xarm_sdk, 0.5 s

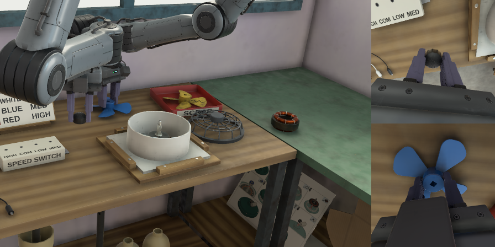R 500 -35 31, 0 0 -100, 25 -97 0, 39. L 199 198 153, 0 0 -100, -41 -91 0, 30. Base. Camera -850 676 696, 72 -55 -43, -56 -82 11
right.set_servo_cartesian([499.6, -35.5, 30.9, -179.8, 0.0, 14.2])
right.set_gripper_position(350)
left.set_servo_cartesian([199.1, 197.8, 152.5, 180.0, 0.0, -23.9])
left.set_gripper_position(271)
base.move(0.0, 0.0, 0.0)

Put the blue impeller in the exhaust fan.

right.set_servo_cartesian([498.1, -35.0, 73.3, -179.8, 0.0, 17.9])
right.set_gripper_position(260)
left.set_servo_cartesian([198.8, 198.1, 152.6, 180.0, 0.0, -23.9])
left.set_gripper_position(7)
base.move(0.1, -0.1, 0.0)
